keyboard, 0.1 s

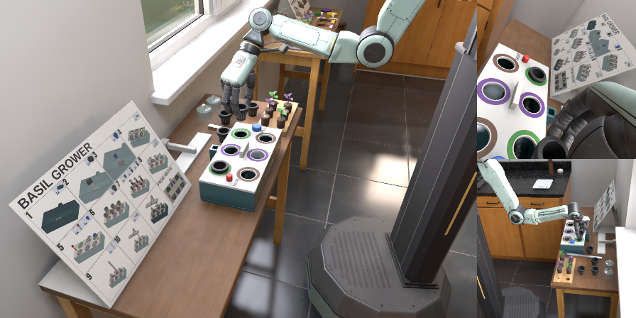R 4 570 1035, 1 100 1, -64 1 -77, 42, tips 19 24 149, 31 85 150, 8 84 150, -13 51 68. Base. Camera 730, 0 60 80, 100 1 0

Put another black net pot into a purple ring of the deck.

> a5 f1 s23 q2 x15
